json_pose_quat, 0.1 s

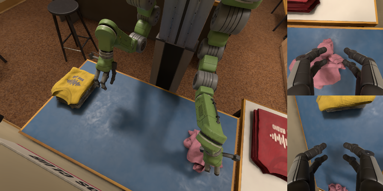R 426 -227 1020, 34 0 -94, -94 -1 -34, 43, tips 19 -30 147, 18 30 147, -18 29 147, -18 -30 147. L 537 393 921, 1 47 -88, 100 -1 0, 44, tips 18 30 147, 18 -30 147, -18 -30 147, -18 30 147. Base. Camera 763 94 1615, -51 -17 -85, -40 91 6
{"right": {"position": [0.426, -0.227, 1.020], "rotation": [0.122, -0.700, 0.692, -0.122], "gripper": 0.043, "thumb": [0.019, -0.030, 0.147], "index": [0.018, 0.030, 0.147], "middle": [-0.018, 0.029, 0.147], "ring": [-0.018, -0.030, 0.147]}, "left": {"position": [0.537, 0.393, 0.921], "rotation": [0.170, -0.688, -0.684, -0.174], "gripper": 0.044, "thumb": [0.018, 0.030, 0.147], "index": [0.018, -0.030, 0.147], "middle": [-0.018, -0.030, 0.147], "ring": [-0.018, 0.030, 0.147]}, "base": [0.000, 0.000, 0.000]}

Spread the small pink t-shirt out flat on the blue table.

{"right": {"rotation": [0.122, -0.700, 0.693, -0.122], "middle": [-0.018, 0.030, 0.147]}, "left": {"position": [0.536, 0.394, 0.909], "rotation": [0.182, -0.685, -0.681, -0.184], "ring": [-0.018, 0.030, 0.146]}}
